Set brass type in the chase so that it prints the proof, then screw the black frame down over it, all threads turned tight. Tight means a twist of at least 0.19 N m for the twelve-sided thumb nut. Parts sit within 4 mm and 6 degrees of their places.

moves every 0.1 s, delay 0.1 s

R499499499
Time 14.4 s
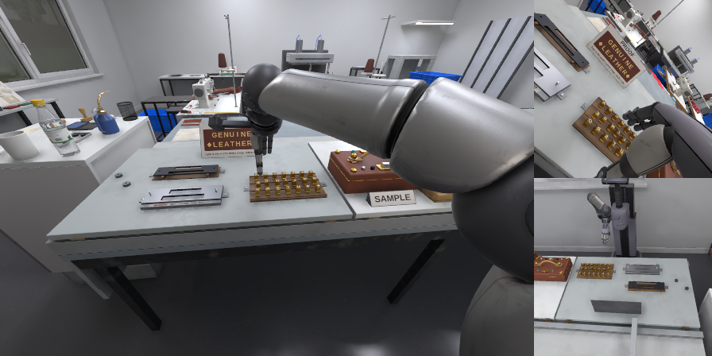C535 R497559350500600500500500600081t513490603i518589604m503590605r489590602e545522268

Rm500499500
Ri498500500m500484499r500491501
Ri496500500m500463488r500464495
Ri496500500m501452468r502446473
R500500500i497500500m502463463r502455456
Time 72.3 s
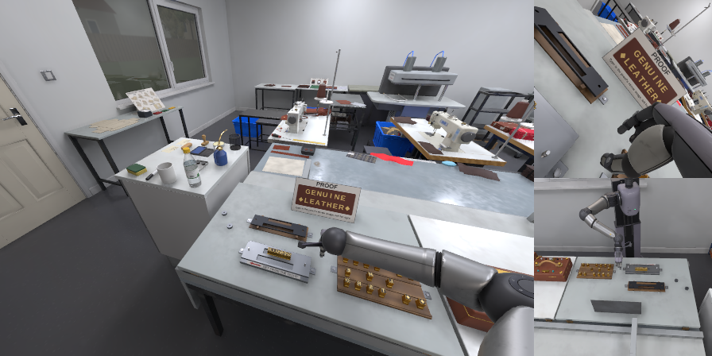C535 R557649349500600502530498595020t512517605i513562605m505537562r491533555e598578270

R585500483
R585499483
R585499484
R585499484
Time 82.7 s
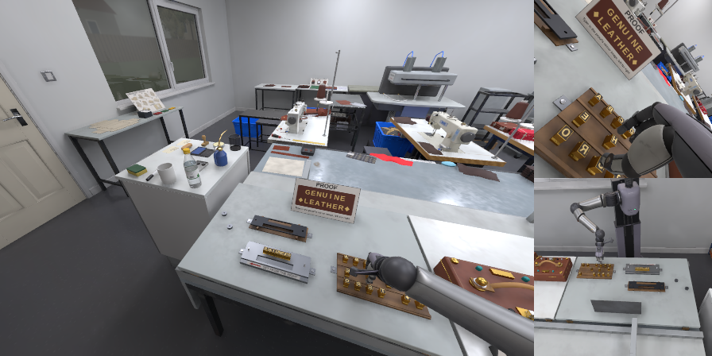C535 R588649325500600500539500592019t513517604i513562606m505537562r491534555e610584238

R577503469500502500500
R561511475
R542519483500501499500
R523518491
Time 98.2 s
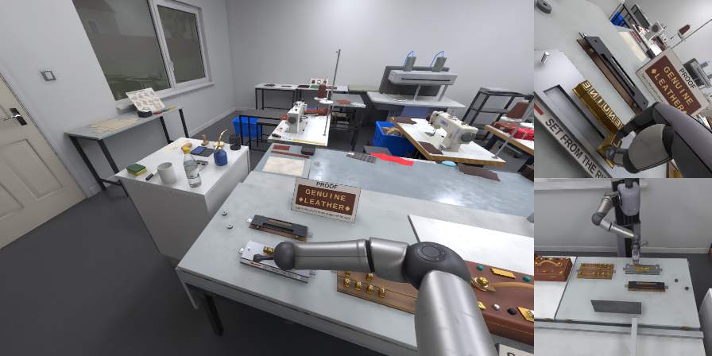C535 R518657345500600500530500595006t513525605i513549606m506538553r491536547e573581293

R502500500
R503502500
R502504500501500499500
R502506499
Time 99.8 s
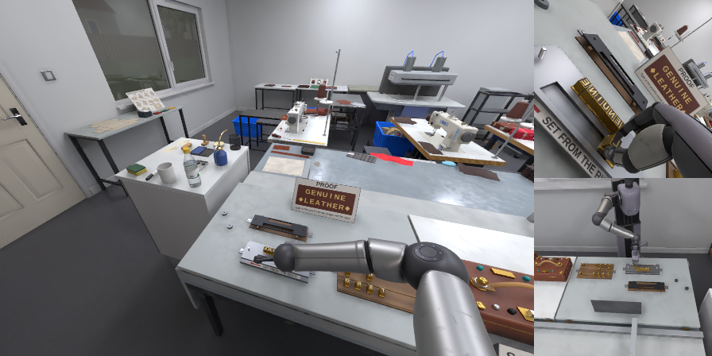C535 R519658345502600501530498595006t514525604i514549606m506538553r491536547e573581293

R498495499499494499500
hold
R499498499500498500500
hold
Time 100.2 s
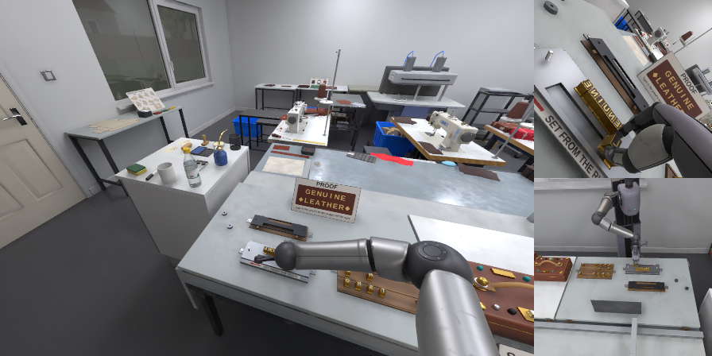C535 R518657345502600500525499597006t514525604i514549606m506538553r491536547e573580292

hold
hold
R500500499499502500500
R501501499498504500500
R502503498497505500500
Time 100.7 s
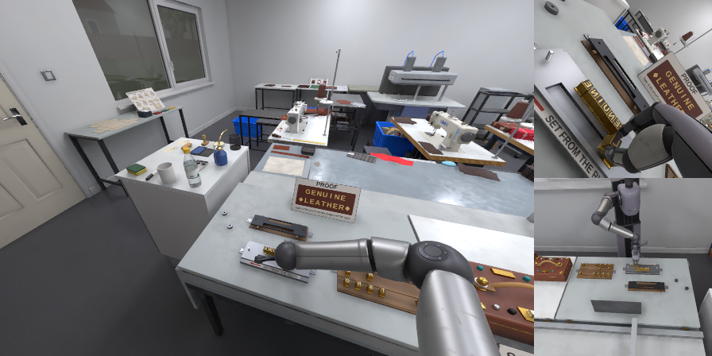C535 R518657345502600499526500597005t514525604i514549606m506538553r491536547e573580292

R502504498
R502505498
R501506499
R501505499
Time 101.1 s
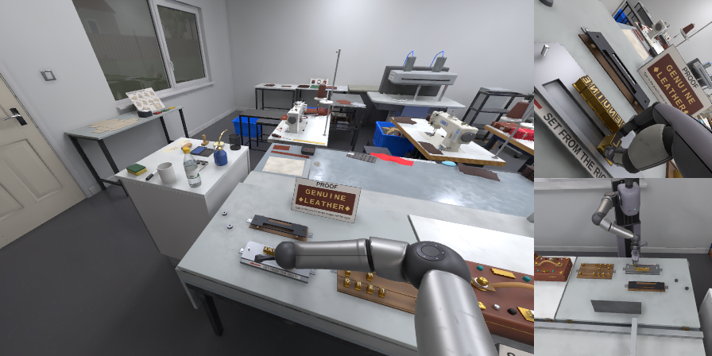C535 R519659345502600497529502596005t514525604i514549606m506538553r491536547e573581293

R501503499
R501501499
hold
R500500499
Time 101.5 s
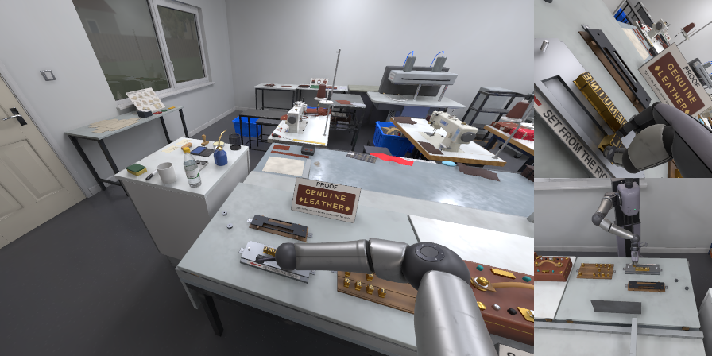C535 R520660345502600497529502596005t514525604i514549606m506538553r491536547e573581293

hold
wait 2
Rt500508498i500492498
R500498499t500503499i500497499
R500493499t500499500i500501500
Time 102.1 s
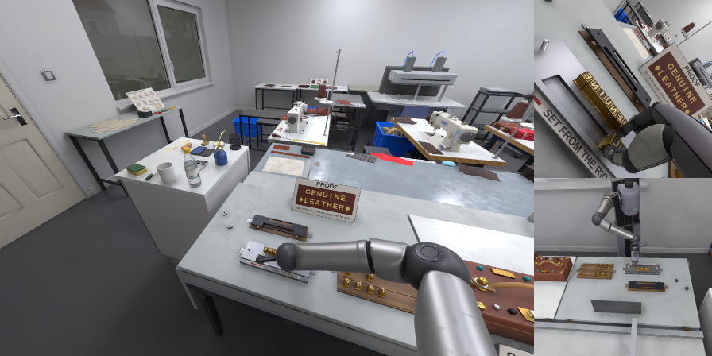C535 R520660345502600497529502596006t514525604i514549606m506538553r491536547e573581293

R501486499t500498500i500502500
R504475499t500497500i500503500
R513467498t500496500i500504500
R535470496t500492500i500511500m500498503r500499503e534486477
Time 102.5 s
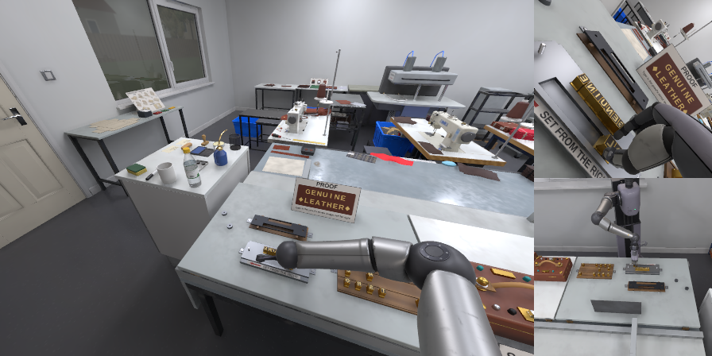C535 R521655345502600498529502596010t514523605i514552606m506538553r491536547e575578291

R559479494t499495500m500500505r500499504e548490464
R578489492i499506499m500500505r500499504e555497453
R587495491501500501500m500500505r500499505e555500445
R589497490m500500504r500499504e550505441
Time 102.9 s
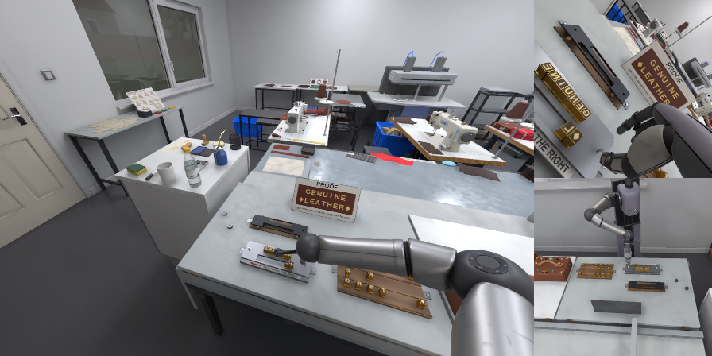C535 R539649343502600498529502596019t513517605i513561605m506537558r491535551e591575278

R589498490m500499504e543507440
R589500490r500500502e536511440
R590500491r500500501
R590500490
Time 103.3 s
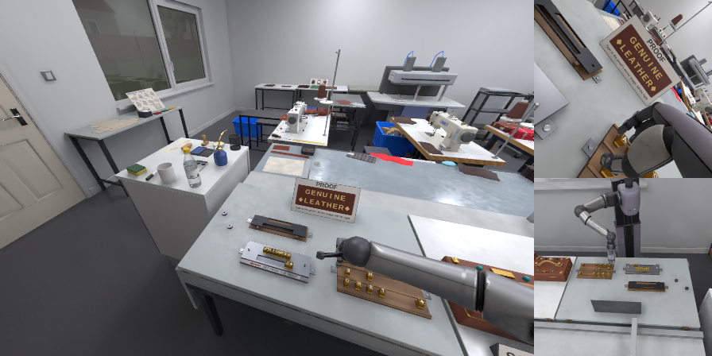C535 R568649340501600498529501596019t513517605i513561605m506536562r492534555e604578259

R590499491501500500500
R590499491
R589499491
R589500491501500500500
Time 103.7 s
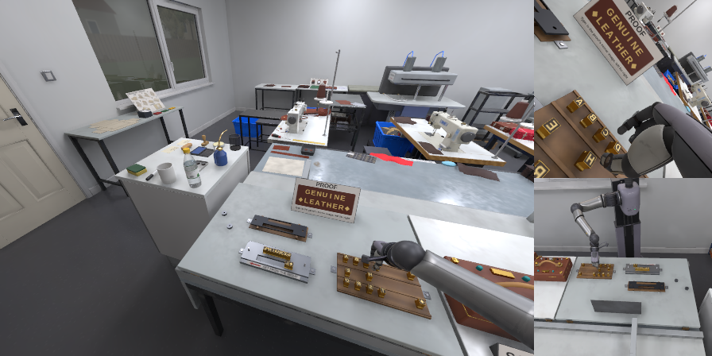C535 R598649338500600499529501596019t513517605i513561605m506536562r492534555e609581245

R584502492
R567510493
R547518495
R525517497
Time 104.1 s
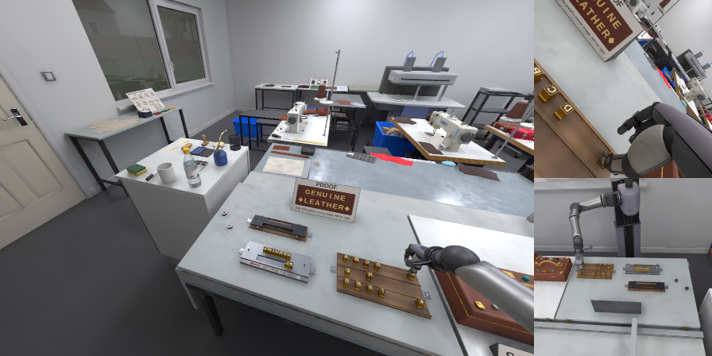C535 R623651335499600499529501596019t513517605i513561605m506536562r492534555e609582243

R511510499
hold
hold
hold
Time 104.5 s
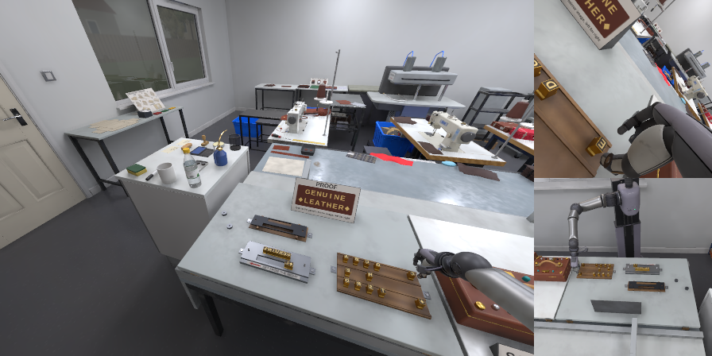C535 R628655335500600500529500596019t513517605i513561605m506536562r492534555e609582244

hold
R499499500
R499501500t500505500i500497500
R497510500500501500500i500496500
R496519500500502500500t500505500
R496520501t500505500i500496500
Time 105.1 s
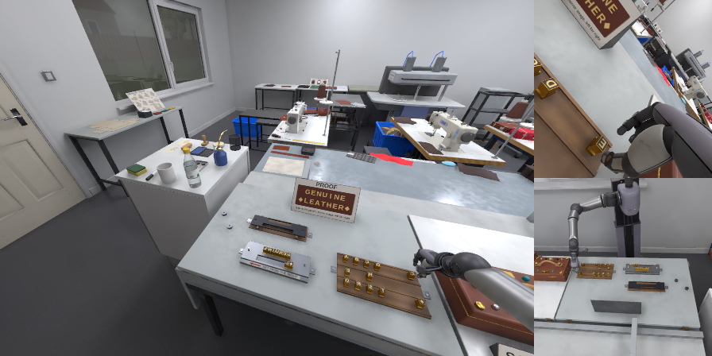C535 R627656335500600500529500596014t513521605i513559605m506536562r492534555e608582246

R497515501i500496500
R498508500t500504500i500496500
Rt500504500i500496500
Rt499505500i500496500
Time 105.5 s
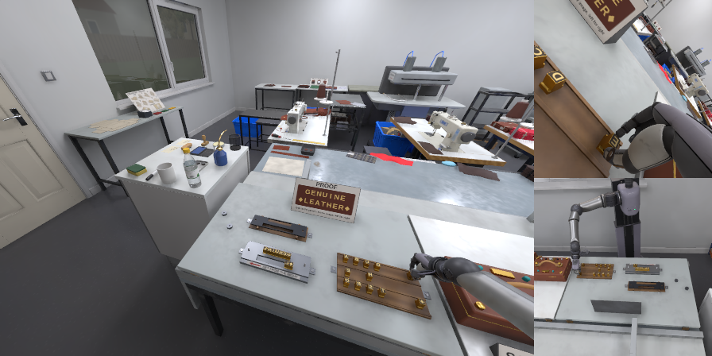C535 R627661335500600500530501595008t513525605i513554605m506536562r492534555e608583248

Rt499505500i500496500
Rt500502499i500498499
Rt501506498i501494498m500501499r500500499
Rt501509497i501491497m500500497r500500497
R499499500500499500500
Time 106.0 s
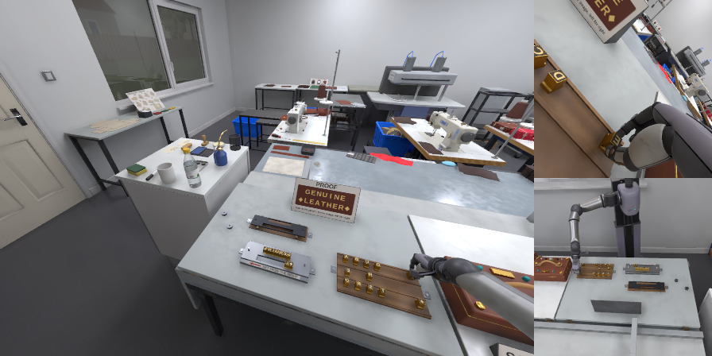C535 R627662335500600500530500595004t513528604i513552605m506537561r492534554e608583248

Rm500500497
R499497500m500500497r500500498
R499485500t501509497i501492498r500500498
R495472500500501500500m500500497r500500498
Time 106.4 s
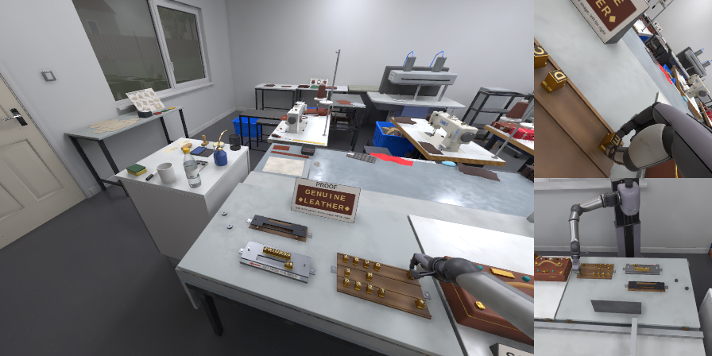C535 R627661335500600499529501596004t513528604i513552605m506537558r492534552e608583247

R478464501
R458465503m500500497r500500498
R438475505
R425485507
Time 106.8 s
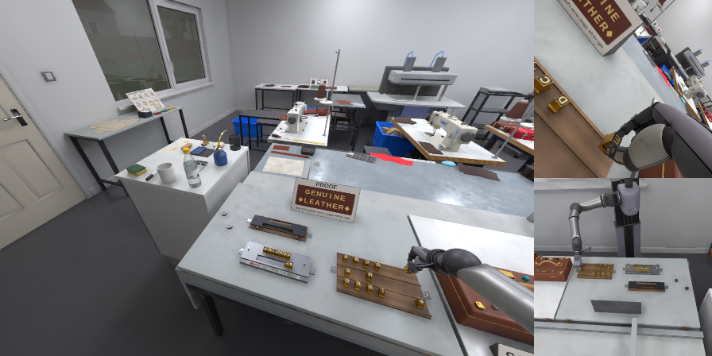C535 R616651336500600499530501595004t513528604i513553605m506537555r492534549e609582243

R419493508t501508498m500501498r500501498
R416497508e496495523
R415499508
R415499507
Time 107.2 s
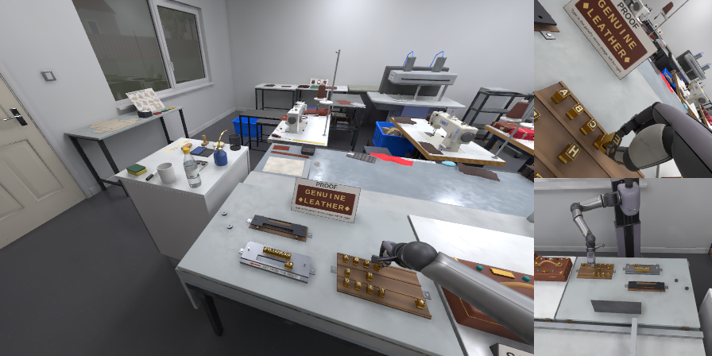C535 R590649339500600499530501595004t513528604i513552605m506538553r492535548e607580249

R415499507r500501499
R415499507
R415499508
R415499508e466493554
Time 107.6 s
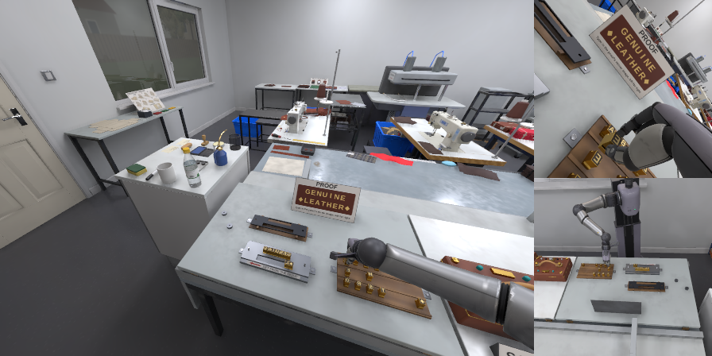C535 R563649341500600499530500595004t513528604i513552605m506538553r492536547e601576265

R415500507e462497553
R415499507
R415499507
R417501506
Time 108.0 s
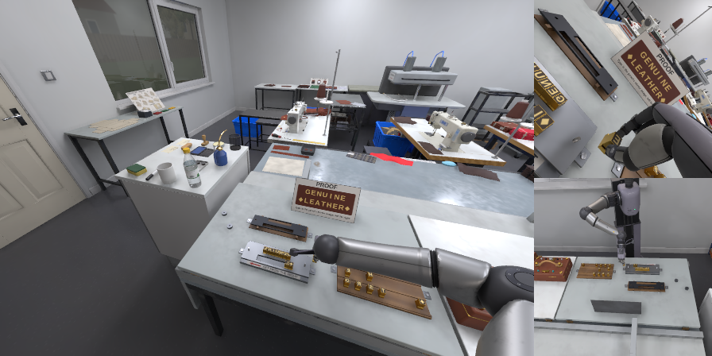C535 R540649344500600499530501595004t513528604i513552605m506538553r492536547e592576278

R426508505
R439515504e453514530
R461522502e467516519
R479523501e480517511
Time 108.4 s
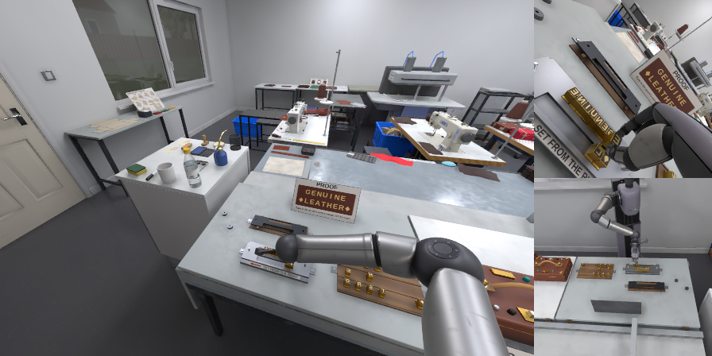C535 R516653346500600499530501595004t513528604i513552605m506538553r492536547e572578293

R492517500
hold
R499503499501500500500
hold
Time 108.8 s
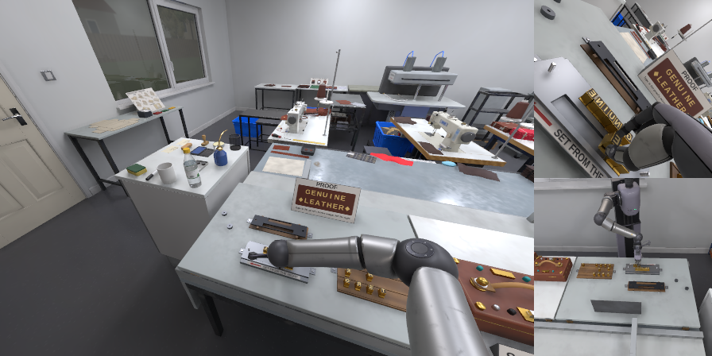C535 R514658346500600499530501595004t513528604i513552605m506538553r492536547e569581294

hold
hold
R501499498501500500500
R502500497502500500500
R503501495503501500500
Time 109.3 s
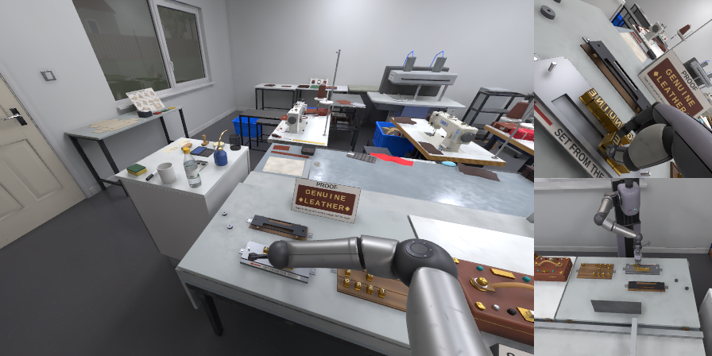C535 R514658346500600500530500595004t513528604i513552605m506538553r492536547e570581294

R503502496
R502504496
R502506498
R502506498
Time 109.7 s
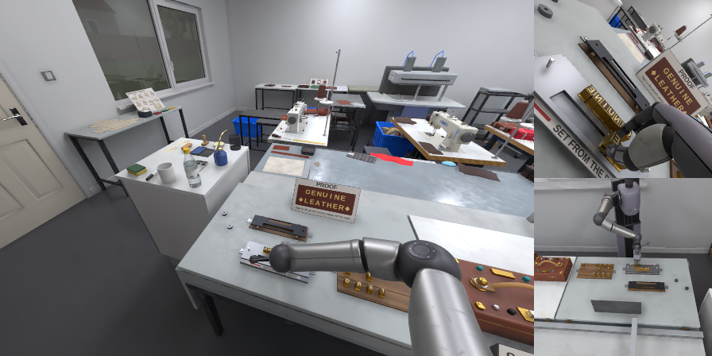C535 R515659345500600503531498595004t513528604i513552605m506538553r492536547e571582294

R502504499
R502502499
hold
R500500499
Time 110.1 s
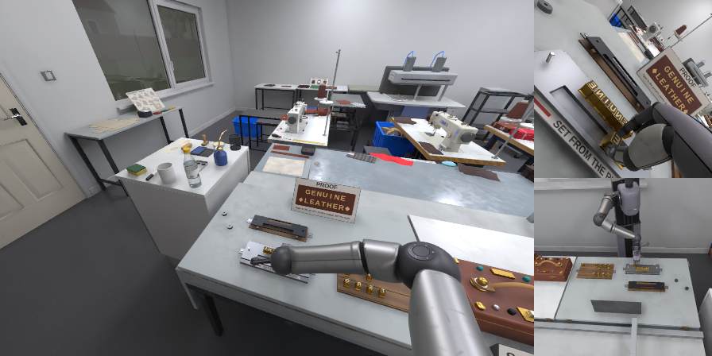C535 R516660345500600503531498595004t513528604i513552605m506538553r492536547e571582294

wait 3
Rt500504499i501495499
R500498499500499500500t500501500i500499500
R500494499t500499500i500501500
R500487499500500500500t500497500i500503500
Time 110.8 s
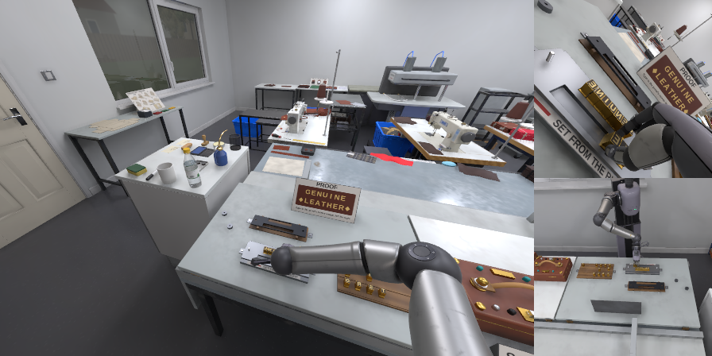C535 R516660345500600503531498595006t513527605i513553606m506538553r492536547e571582293

R504475500t500496500i500504500
R511467501t500492500i500507500m500500502r500499502
R532470502t500492500i500506500m500500505r500499504
R555478505499500500500m500498506r500498506e541487472
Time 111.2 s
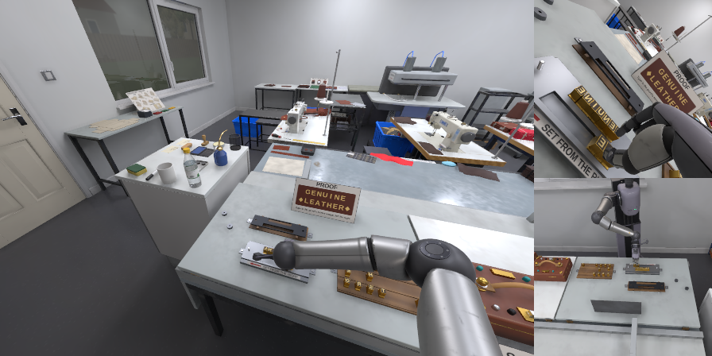C535 R520652345500600503531497595016t513520605i513560606m506537555r492535548e576577291

R574488507m500499506r500498505e549494463
R583494508499500500500m499500505r500499505e549498458
R585497508499500500500e545501456
R585499508e539503457
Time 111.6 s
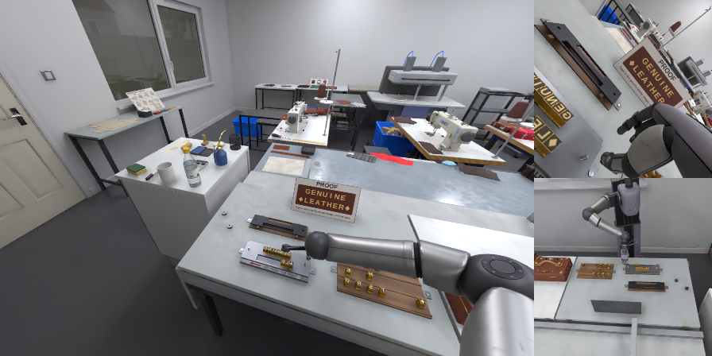C535 R545648348499600501531499595019t513518605i513561606m505537561r492533555e590575279

R584500507499500499500m500500501e531504462
R580502507499500499500e525505466
R564511505
R544519504
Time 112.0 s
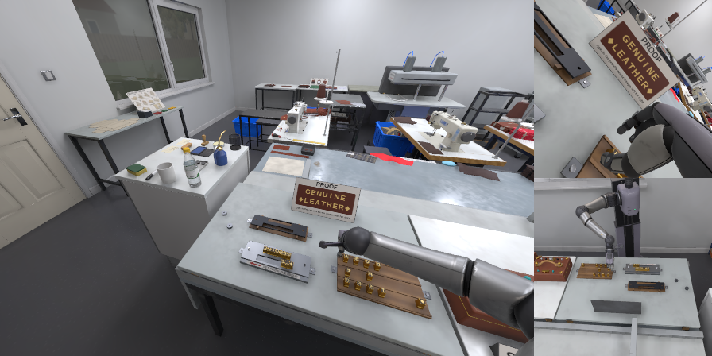C535 R571650350500600500531500595019t513518605i513562606m505537562r492534555e599577268

R523517502
hold
R503504500
hold
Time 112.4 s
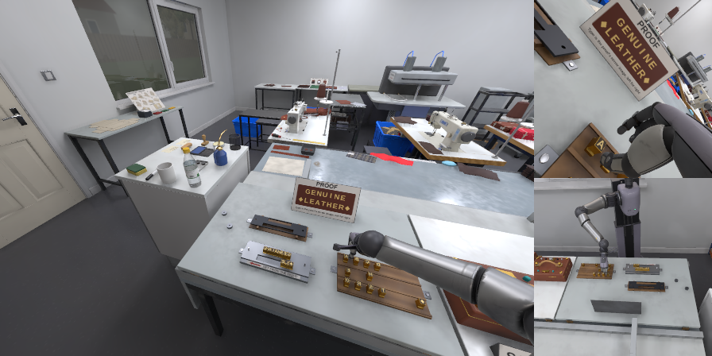C535 R577654351500600500531500595019t513518605i513562606m505537562r492534555e600578267

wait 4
R498499500
hold
R498499500
hold
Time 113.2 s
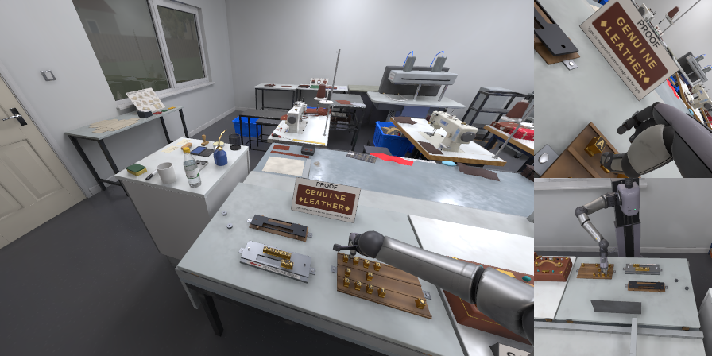C535 R577654351500600500531500595019t513518605i513562606m505537562r492534555e600578267

hold
R496510500t500505500i500494500
R494519500
R494521500i500494500
R496516500t499505500i500494500
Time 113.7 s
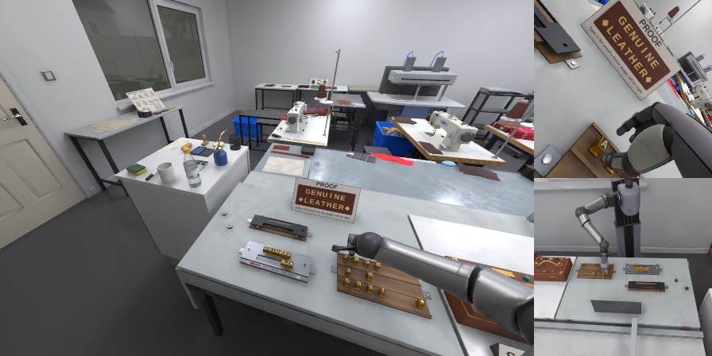C535 R576658351500600500531500595013t513521605i513557606m505537562r492534555e599579269

R498508500i500494500
R499503500500499500500t499504500i500493500
Rt500505500i501493500
Rt500502499i500497499
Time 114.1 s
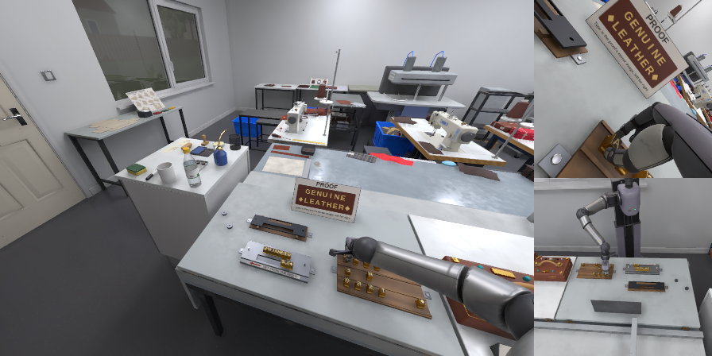C535 R575661351500600500530500595006t512525605i513551606m505537562r492534555e598580270

Rt501506498i501493497m500500499r500500499
Rt501510497i501490496m500500497r500500497
hold
R499499499t501511497m500500497
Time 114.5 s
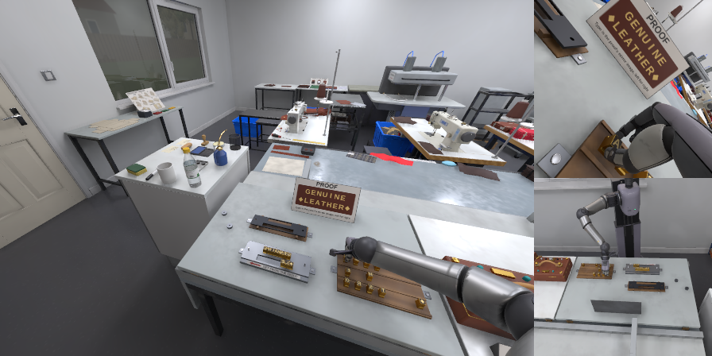C535 R575661351500600500530500595005t512525604i513549605m505537560r492534553e598580270

Rm500500497r500500498
R499496499t501510497r500500498
R499483499
R495469499m500500497r500500498
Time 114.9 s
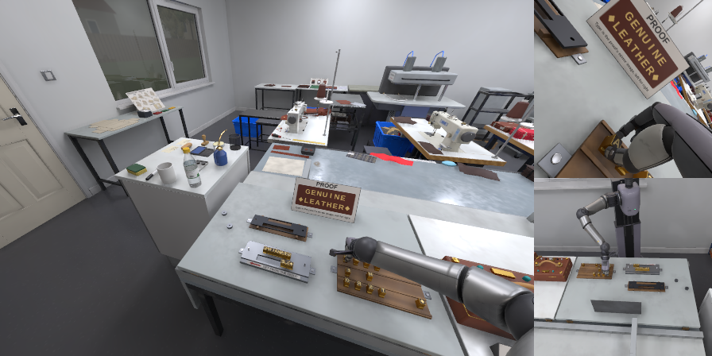C535 R575661351500600500530500595005t513526604i513550606m505537557r492534551e598580269

R474463498
R450466496
R429477495i502490497m500500498r500501498e481491525
R417488495e473496534
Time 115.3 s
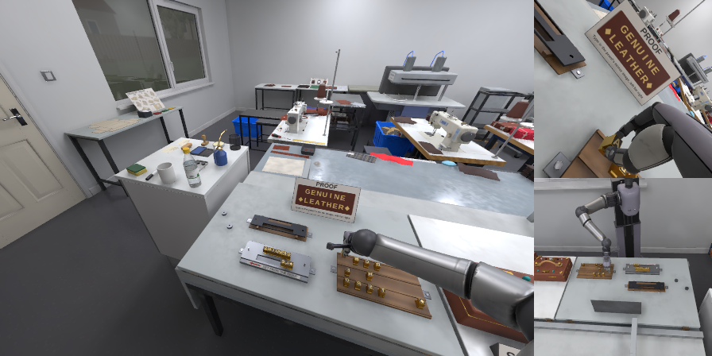C535 R566650351500600500530500595005t513526604i513550606m505537555r492534549e596575272

R412495494
R410498493
R409499493m500501499r500501499
R410501493
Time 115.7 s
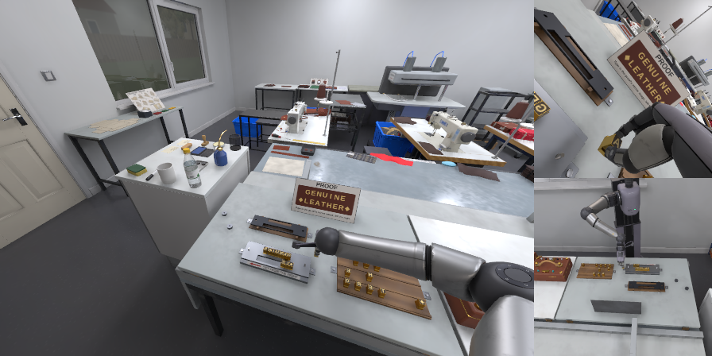C535 R539649349500600500530500595005t513526604i514550606m505537553r492535548e584575285

R419508493e446509535
R433515494
R457522495
R477522497
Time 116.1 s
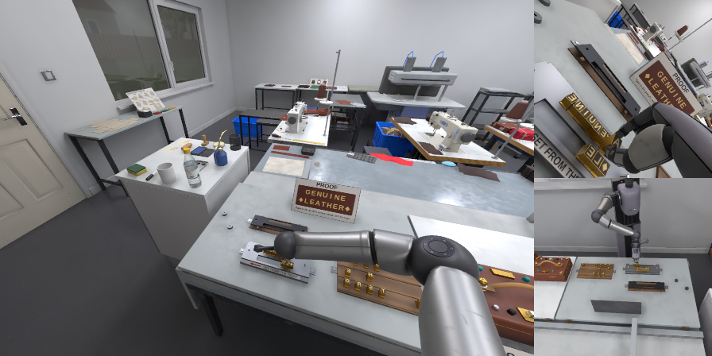C535 R514652347500600500530500595005t513526604i514550606m505538553r492536547e568578295

R491517498
hold
hold
hold
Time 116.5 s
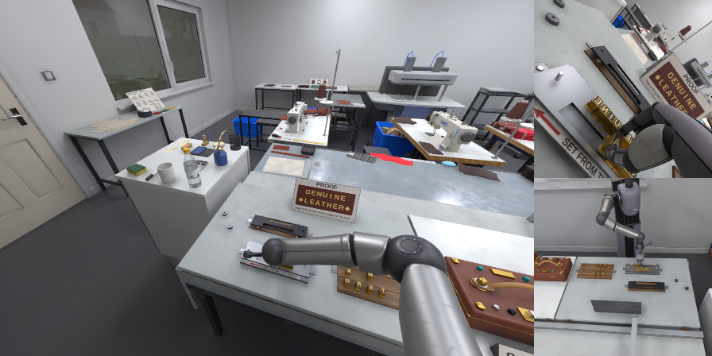C535 R510657347500600500530500595005t513526604i514550606m505538553r492536547e566580296

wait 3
R500499499
hold
R500499499
hold
hold
R501500499501502499500
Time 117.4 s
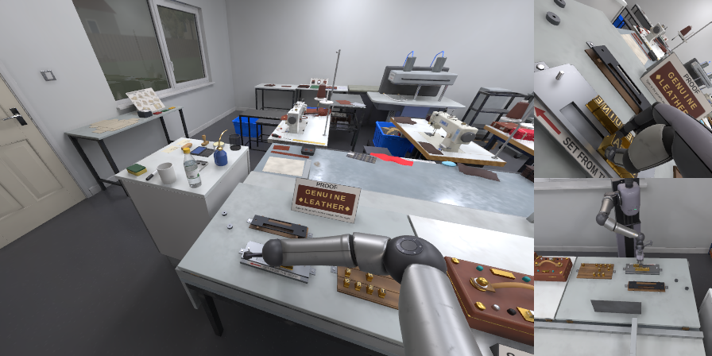C535 R510658347500600500530500595005t513526604i514550606m505538553r492536547e566581296

R502500498502504499500
R503502498503505499500t502509498r500501500
R503504498
R502506498501502499500
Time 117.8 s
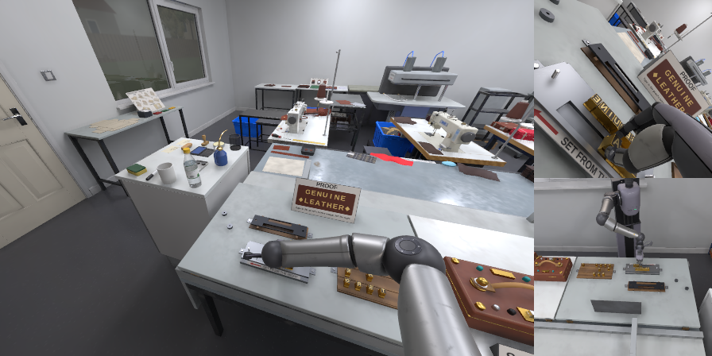C535 R512658347501600502534498594006t513526604i514550606m505538553r492536547e566581296

R502506498
R502505499
R502503499
hold
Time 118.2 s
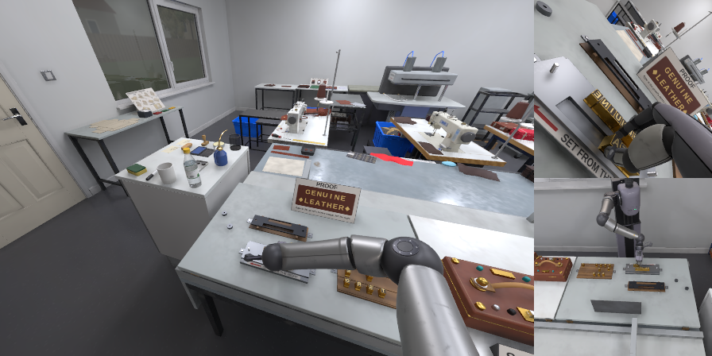C535 R512660347501600502535498594006t513526605i514550606m505538553r492536547e565582296

hold
hold
Rt500505499i500495499
R500499499t499500500i500499500
R500494499t500498500i500501500
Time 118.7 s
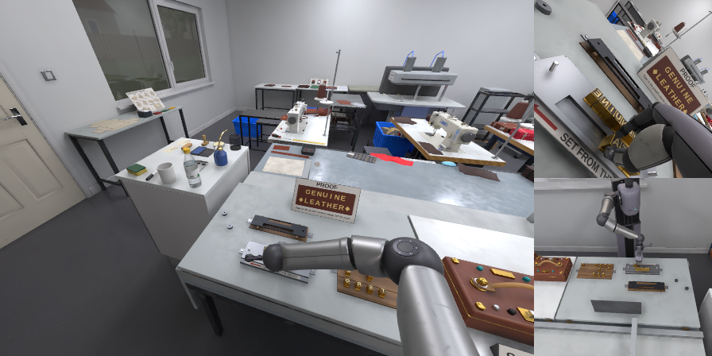C535 R513661347501600502535498594006t513525605i514550606m505538553r492536547e566582296

R501487498t500497500i500503500
R503476498t501496500i500504500
R510468496t500493500i499509500m500500502r500499502
R530470490500499500500i500510500m500499505r500499504e535484482
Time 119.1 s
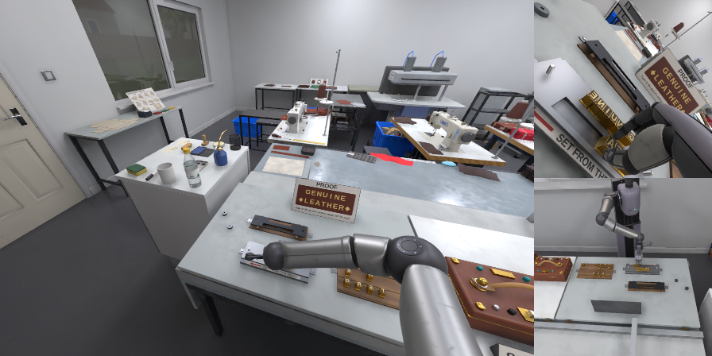C535 R513656346501600502535498594011t513522605i514553606m505538553r492536547e568578295

R552478483i499507499m500500505r500499504
R569488478499499500500m500500505r500499505
R577494475499499500500m500500505r500499504
R580497474m500499504r500499504
